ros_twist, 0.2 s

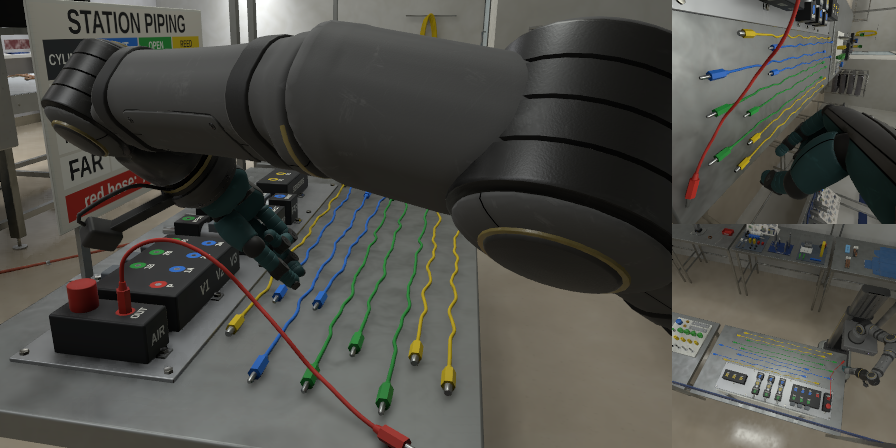R 430 -119 150, -65 0 -76, 13 -99 -11, 11, tips 13 23 104, 13 56 106, 6 37 62. Base. Camera 295 355 357, 18 -93 -31, -98 -20 0

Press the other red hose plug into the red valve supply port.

twist: {linear: {x: -0.096, y: 0.019, z: -0.059}, angular: {x: -0.05, y: 0.06, z: -0.71}}
gripper: {position: 0.011}
thumb: {thumb_x: 0.000, thumb_y: 0.000, thumb_z: 0.000}
index: {index_x: 0.000, index_y: 0.000, index_z: 0.000}
middle: {middle_x: 0.000, middle_y: 0.000, middle_z: 0.000}
cmd_vel: {linear: {x: 0.000, y: 0.000}, angular: {z: 0.00}}
